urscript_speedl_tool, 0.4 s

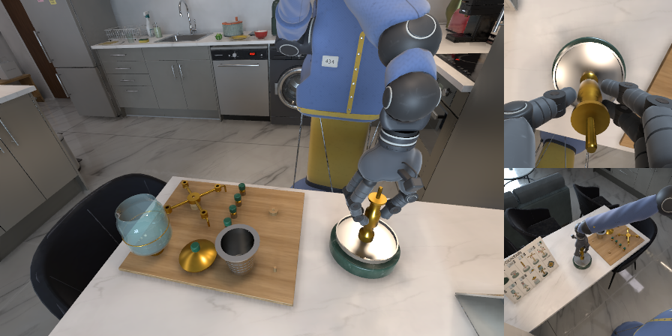R 244 426 391, 0 100 0, -100 0 -1, 30, tips 0 -27 176, 15 26 178, -15 26 178. Base. Camera 1343, -4 59 81, 100 7 0

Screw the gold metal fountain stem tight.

speedl(in_tool([-0.003, 0.002, 0.001, -0.01, 0.00, -1.82]), a=5)
rq_move(204)
set_thumb([0.000, 0.000, 0.000])
set_index([0.000, 0.000, 0.000])
set_middle([0.000, 0.000, 0.000])
set_base([0.000, 0.000, 0.000])
